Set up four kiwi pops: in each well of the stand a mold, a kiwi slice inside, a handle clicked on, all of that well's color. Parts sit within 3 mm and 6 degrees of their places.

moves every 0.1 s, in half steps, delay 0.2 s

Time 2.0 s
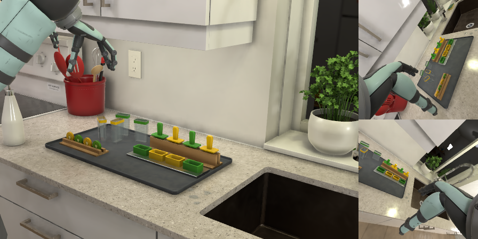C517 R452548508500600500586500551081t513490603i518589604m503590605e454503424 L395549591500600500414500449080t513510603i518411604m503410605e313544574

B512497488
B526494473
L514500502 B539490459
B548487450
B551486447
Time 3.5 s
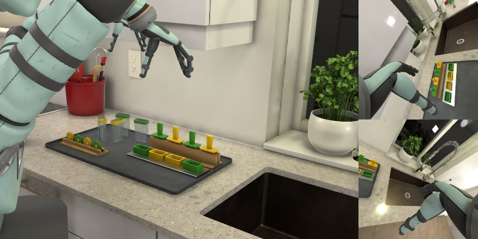C517 R497547491501600500596499527081t513490603i518589604m503590605e479503409 L463548586500600500404500473080t513510603i518411604m503410605e382544591

hold
hold
hold
hold
hold
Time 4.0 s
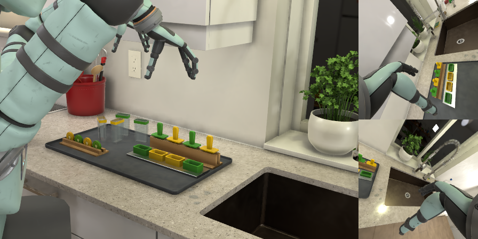C517 R499548491500600500596500527081t513490603i518589604m503590605e479503409 L465548585500600500404500473080t513510603i518411604m503410605e382544591

hold
Le507510505
hold
hold
hold
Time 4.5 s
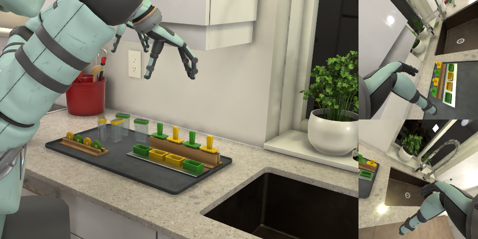C517 R499548491500600500596500527081t513490603i518589604m503590605e479503409 L466548585500600500404500474080t513510603i518411604m503410605e383545591

hold
hold
hold
L501508506500496500500t500495501i500505501m500505500e505514505
L501522516500490500500t500490501i500510501m500511500
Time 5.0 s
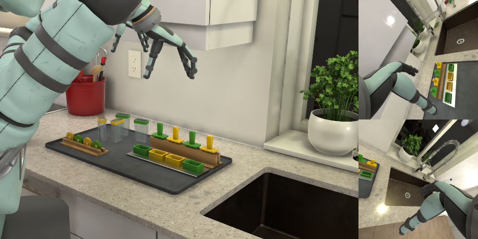C517 R499548491500600500596500527081t513490603i518589604m503590605e479503409 L465548585500600500404500473080t513510603i518411604m503410605e383545591

L501536526500484500500t500489501i500512501m500512500
L500550536500478500500t500488500i500511500m500512500
L502562546502474500500t500489500i500510500m500511500
L503572552502470500500t500490500i500506500m500504500
L503576554500468500500t500499500i500500499m500501500
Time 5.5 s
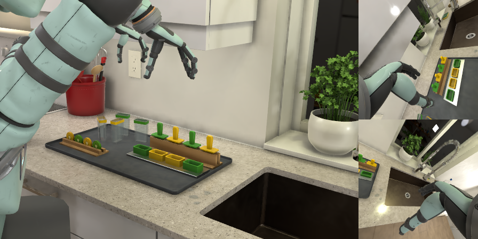C517 R499548491500600500596500527081t513490603i518589604m503590605e479503409 L466561595500600500410500457055t513495605i518427606m503427605e383555594

L504576556500468500500t500497500i500502500m500501500
L504574556502468500500t501482498i500512499m500508499
Re501500504 L504576556502466500500t500499500i500502500m500502500e500540502
L504576556502466500500m500501500e504540501
L504576556502468500500
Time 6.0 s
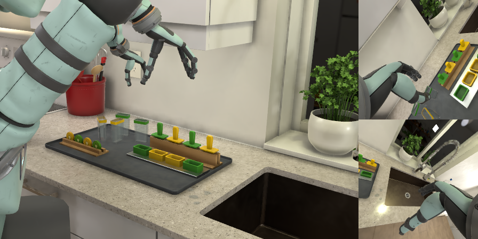C517 R499548491500600500596500527081t513490603i518589604m503590605e479503409 L468581610500600499425499434036t513483604i518436605m504433605e382565595

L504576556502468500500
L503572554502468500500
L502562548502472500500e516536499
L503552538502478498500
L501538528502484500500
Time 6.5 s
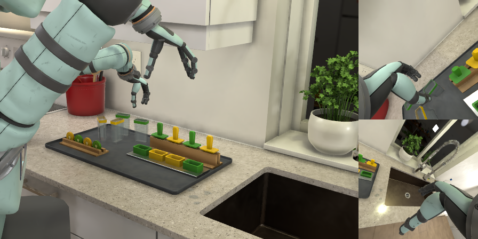C517 R499548491500600500596500527081t513490603i518589604m503590605e479503409 L469603626500600500449499414045t513490605i518431605m504432605e384574595

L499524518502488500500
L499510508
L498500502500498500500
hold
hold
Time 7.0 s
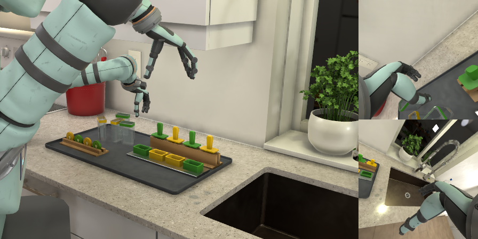C517 R499548491500600500596500527081t513490603i518589604m503590605e479503409 L470612632500600500459500409045t513490605i518431605m504432605e387580595

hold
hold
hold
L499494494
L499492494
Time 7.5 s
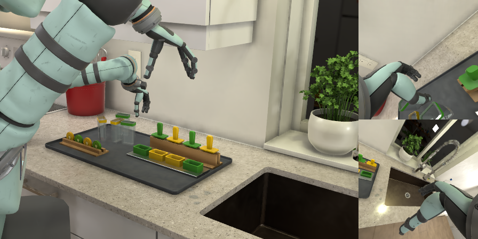C517 R499548491500600500596500527081t513490603i518589604m503590605e479503409 L470612632500600500459500409045t513490605i518431605m504432605e388580595

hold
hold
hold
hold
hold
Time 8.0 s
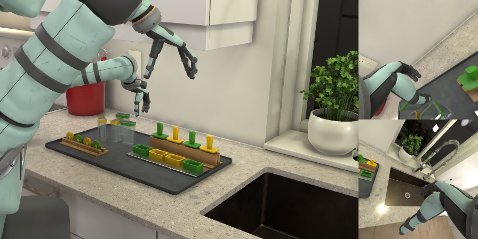C517 R499548491500600500596500527081t513490603i518589604m503590605e479503409 L470611632500600500459500409045t513490605i518431605m504432605e388579595

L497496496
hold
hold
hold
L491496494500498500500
